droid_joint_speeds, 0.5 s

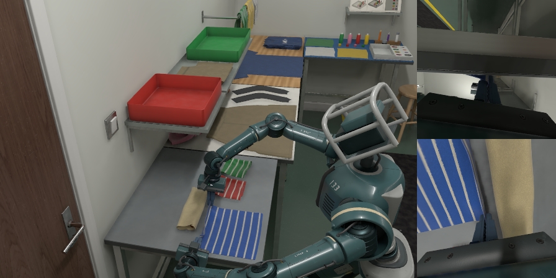R joints 103 15 -120 65 -66 67 -49, 583 -96 37, 6 5 -100, 100 4 7, 2. L joints 76 35 -106 54 1 64 59, 580 119 23, 5 -97 -25, 99 1 16, 2. Torso joints 295. Base. Camera 261 1128 1095, 22 -83 -51, -97 -24 -3

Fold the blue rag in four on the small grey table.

[0.17, 0.11, 0.00, 0.32, -0.04, -0.02, 0.17, 1.00, 0.14, 0.19, -0.06, 0.39, 0.03, -0.16, -0.02, 1.00, 0.001, 0.000, 0.000, 0.000]
